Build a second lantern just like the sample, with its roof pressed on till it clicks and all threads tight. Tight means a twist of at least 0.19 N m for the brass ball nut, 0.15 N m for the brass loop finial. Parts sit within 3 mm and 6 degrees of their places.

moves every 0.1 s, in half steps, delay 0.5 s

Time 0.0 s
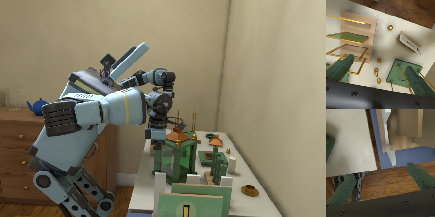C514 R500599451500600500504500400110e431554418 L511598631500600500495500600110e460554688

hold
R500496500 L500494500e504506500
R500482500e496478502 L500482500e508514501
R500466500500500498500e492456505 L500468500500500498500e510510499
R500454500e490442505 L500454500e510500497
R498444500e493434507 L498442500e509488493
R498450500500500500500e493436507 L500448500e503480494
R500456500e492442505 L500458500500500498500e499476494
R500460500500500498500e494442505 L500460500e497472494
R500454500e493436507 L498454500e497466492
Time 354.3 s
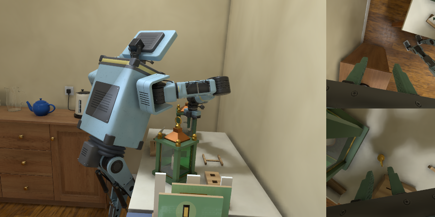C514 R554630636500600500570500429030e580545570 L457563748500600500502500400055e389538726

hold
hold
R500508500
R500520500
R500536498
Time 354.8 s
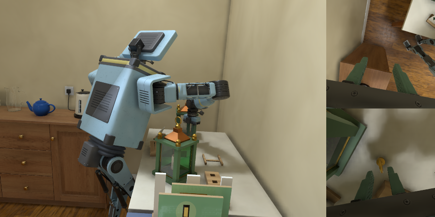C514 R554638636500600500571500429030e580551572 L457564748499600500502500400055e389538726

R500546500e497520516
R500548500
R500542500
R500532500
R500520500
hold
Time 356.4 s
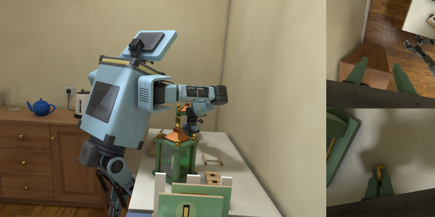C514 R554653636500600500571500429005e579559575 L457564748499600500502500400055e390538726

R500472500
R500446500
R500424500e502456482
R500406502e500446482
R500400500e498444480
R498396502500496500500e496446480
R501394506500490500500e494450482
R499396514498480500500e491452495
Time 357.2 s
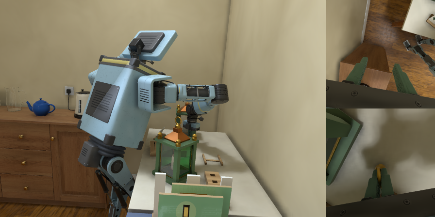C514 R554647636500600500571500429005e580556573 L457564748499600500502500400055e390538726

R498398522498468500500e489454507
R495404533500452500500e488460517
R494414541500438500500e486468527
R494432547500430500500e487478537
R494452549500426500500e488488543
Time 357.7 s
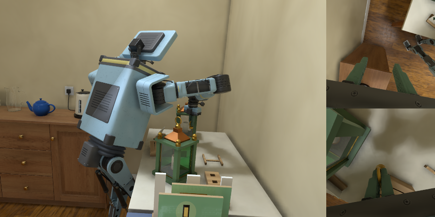C514 R554617637500600501574501433005e579539567 L457564748499600500502500400055e390538726

R494466549500424500500e490496543
R495468551500424500500e488498545
R494470549500426500500e486496545
R494472549500426500500
R494470549502424500500
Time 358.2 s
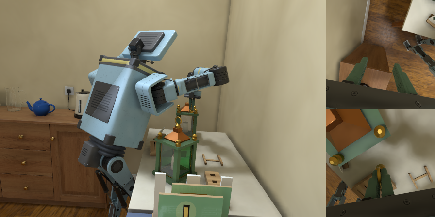C514 R552595646500600501596500473005e576531573 L457563748500600500502500400055e389538726

R494472549502424500500
R494472549502426498500e480496542
R494470549500426498500e476494544
R494470547500428500500e476496542
R494480543500434500500e478502540
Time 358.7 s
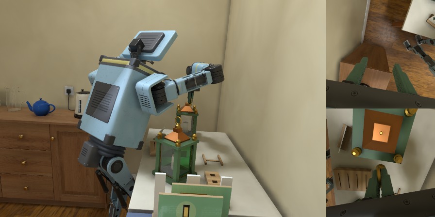C514 R551586660499600500588501548005e571531587 L457564748499600500502500400055e390538726

R497498532502450500500
R498522520500468500500
R499528510500486500500
R500522504
hold
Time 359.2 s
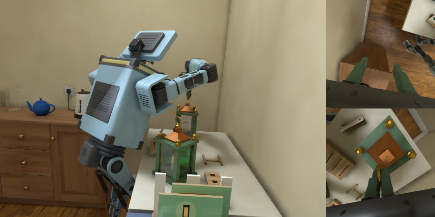C514 R549578673499600500538500593005e565531599 L457564748499600500502500400055e390538726

R500504498
hold
hold
hold
R500502500
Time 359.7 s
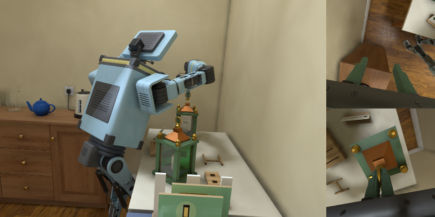C514 R549583677500600500518500598005e565534602 L457564748499600500502500400055e389538726

R500506500502500498500
R500510500
R500510500
R500510500
R500510500
R500510500
R500508500
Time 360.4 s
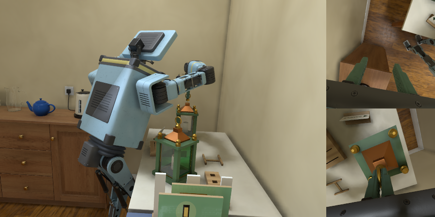C514 R549584677501600501519499598005e565535601 L457564748499600500502500400055e389538726

hold
hold
hold
R500500500500524500500
R500500500500554500500e498490498
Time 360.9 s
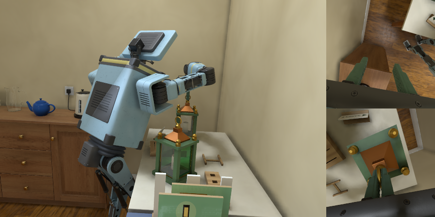C514 R549587677500600501519499598005e566536602 L457564748499600500502500400055e389538726

R500500500500582500500
R500500500502602500500e496482498
R500500500502610500500
R500500500500612500500
R500500500500612500500e494482499
R500500500502612500500
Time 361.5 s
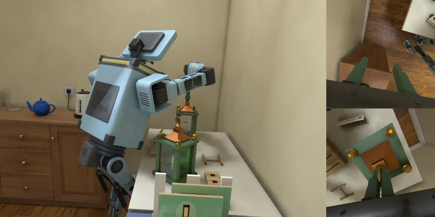C514 R549587677500600501544499590005e565535602 L457564748499600500502500400055e390538726

R500500500502612500500
R502500500502612500500e496482498
R502500500502612502500
R502500500502612500500e492482501
R500500500500612500500
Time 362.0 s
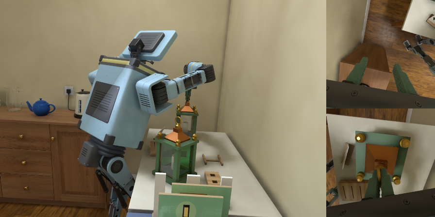C514 R548587677500600501600500509005e564530601 L457564748499600500502500400055e390538726

R500500500500612500500e488478503
R502500500502612500500
R502500500502612500500e488478503
R502500500500612500500
R500500500500610500500e486476499
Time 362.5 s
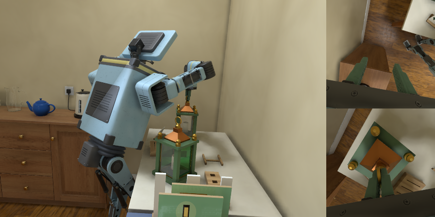C514 R548587677500600501558501419005e562526601 L457564748499600500502500400055e390538726

R500498500502602500500
R500500500500582498540
R500500500500526498540
R500500500500464500538e502502500
R500500500500420500500
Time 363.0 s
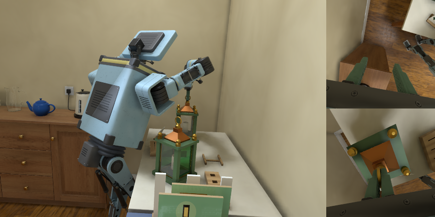C514 R549587677500600501469501405005e560522601 L457564748499600500502500400055e390538726

R500500500500396500500
R500502500500386500500e514522497
R502500500500386498500
R500498500500386498500
R498500500498386500500e508520503
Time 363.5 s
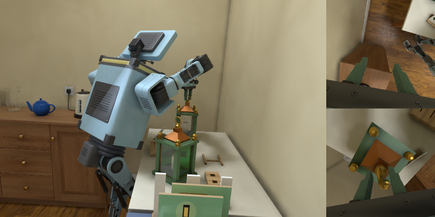C514 R549587677500600501438501421048e559520601 L457564748499600500502500400055e389538726

R500502500498386500500
R500500500500386498500
R500502500500386500500e508516499
R500500500500386500500
R500500500500384498500
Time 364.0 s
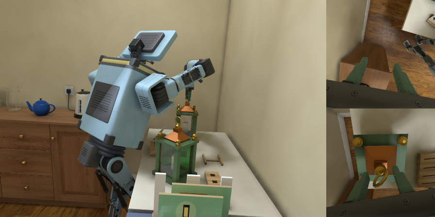C514 R549587677500600501538501408050e562526601 L457564748500600500502500400055e389538726

R500498500500386498500e504516504
R500500500498396500500
R500500502498416500460e500506502
R500504500500474500460
R500500500500534500460
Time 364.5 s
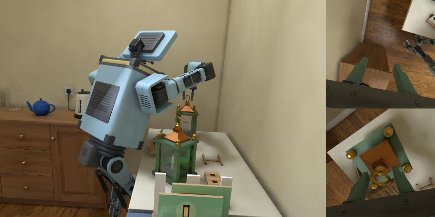C514 R549587677500600501599500488050e565531601 L457564748499600500502500400055e390538726

R500496500502580500464
R500500500500604500500e494482499
R500500500500614500500
R500500500500614500500
R500500500500616500500e494482499
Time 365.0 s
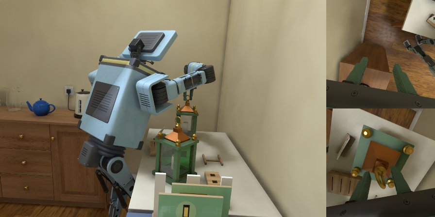C514 R549587677500600501588500547029e565533601 L457564748499600500502500400055e390538726

R500500500500616500500
R500500500500616500500e490476499 Le502500500
R500500500500614500500
R500500500502614500500e490478499
R500500500502614500500
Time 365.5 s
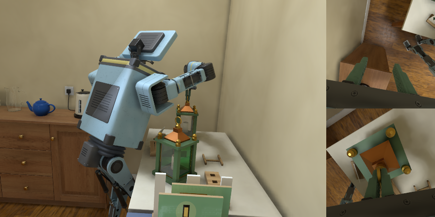C514 R549587677500600501589500454005e563528601 L457564748499600500502500400055e390538726

R502500500502616502500e488474497
R502500500500614502500
R500500500500604500500
R500500500500584498540
R500500500502526500540
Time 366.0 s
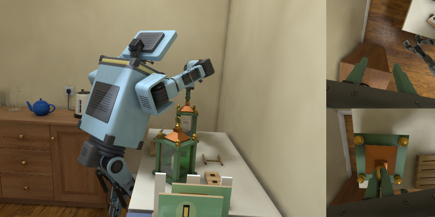C514 R548587677501600501502501400005e561523601 L457564748499600500502500400055e390538726

R500502500500466500540e502502498
R500502500500420500529
R500500500500396498500
R500500500500386500500e514524501
R500500500498386500500
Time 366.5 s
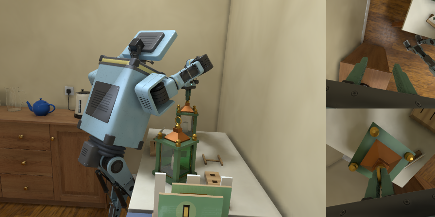C514 R549587677501600501423501436013e558519601 L457564748499600500502500400055e390538726

R500500500500386500500e510518499
R500502500500384500500
R500500500500384498500
R500500500500386498500e506516501
R500500500500384500500
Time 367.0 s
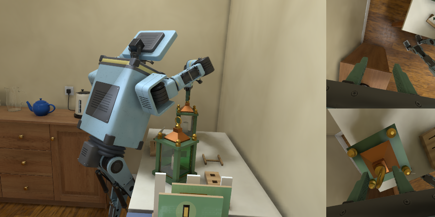C514 R549587677500600501496501400049e561524601 L457564748499600500502500400055e390538726

R500500500498384500500
R502502500498386498500e504516504
R500500500500388498500
R498500500500396500500e504512500
R500500500500410500500
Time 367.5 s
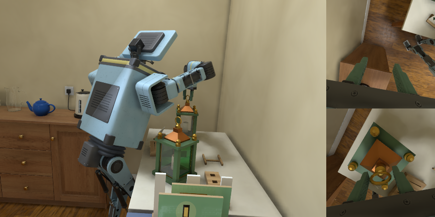C514 R549587677500600501586500449049e564529601 L457564748499600500502500400055e389538726

R500500500500446500500
hold
R500498502500498500500
hold
hold
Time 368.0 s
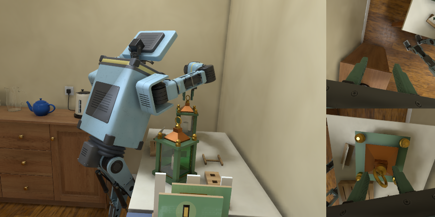C514 R549587677500600501593500538049e565533601 L457564748499600500502500400055e390538726

R500500500500526500460
R500500500500556500460e498488496
R500500500500584500460
R500500500500604500467
R500498500500614500500e494480497
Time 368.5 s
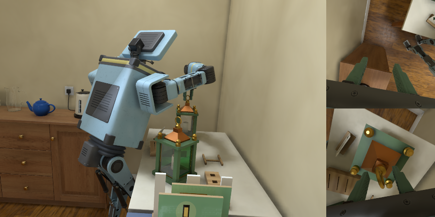C514 R549587677500600501581500559049e565534601 L457564748499600500502500400055e389538726

R500500500500616500500
R500500500500616500500e494480499
R500500500502614500500
R500500500502616500500e490478499
R500500500500614500500
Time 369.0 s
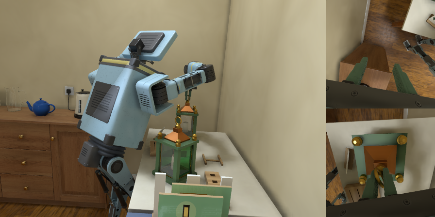C514 R549587677500600501600500495005e564530601 L457563748500600500502500400055e390538726

R500500500500614500500e490478497
R500500500502616500500
R500500500502616500500e488476499
R500500500500614502500
R500500500500604500500
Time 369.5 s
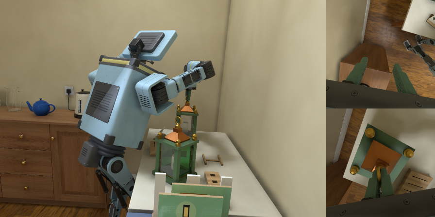C514 R549587677500600501543501410005e562525601 L457564748499600500502500400055e390538726

R500500500502584500540e488480501
R500500500502528500540
R500500500500466500539
R500500500500420500500
R502500500500396498500e512520501
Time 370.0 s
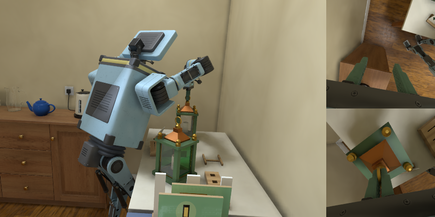C514 R549587677500600500443500418005e559520601 L457564748499600500502500400055e389538726

R502500500500386498500
R500500500498384500500e510518497
R500500500498384500500
R500500500500384500500
R500500500500386500500e510518497
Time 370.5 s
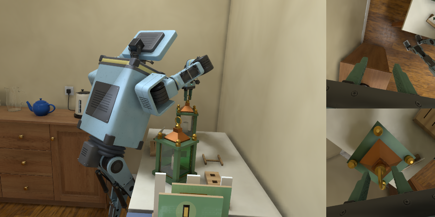C514 R549587677500600501455501411049e560522601 L457564748499600500502500400055e390538726

R500502500500386498500
R498500500500386498500
R498502500498386500500e504516504
R500500500498386500500
R500500500500386500500
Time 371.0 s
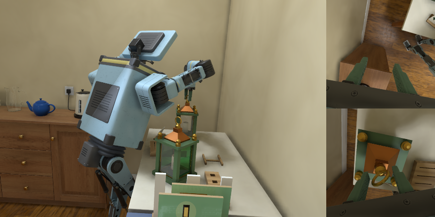C514 R549587677500600501548501412049e563527601 L457564748499600500502500400055e390538726

R500502500500396500500e506514497
R500500500500416498460
R500498500500472498460
R500500500500534500460
R500500500500580500469e496488500
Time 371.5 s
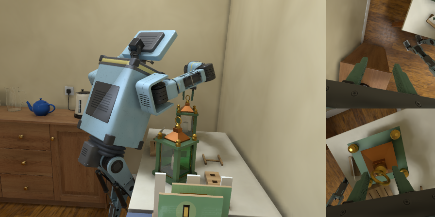C514 R549587677500600501599500510049e565532601 L457564748499600500502500400055e389538726

R500500500500606500500
R500500500500614500500e494480497
R500500500502616500500
R500500500502614500500
R500500500500614502500e494482501
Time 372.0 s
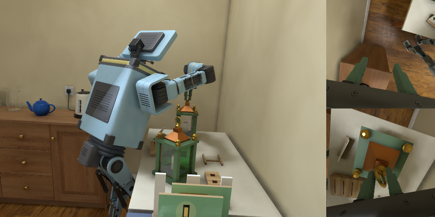C514 R549587677500600501594499535011e565532601 L457564748499600500502500400055e390538726

R502500500500614502500
R502500500500614500500e488478501
R500500500500616500500
R500500500500616500500e488476499
R502500500502616500500
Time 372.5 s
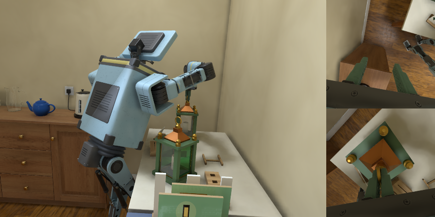C514 R548587677500600501576500436005e563528601 L457564748499600500502500400055e390538726

R502500500502614500500
R502500500500604500500e484476503
R502500500500586498540
R500500500500526498540
R500500500500464498540
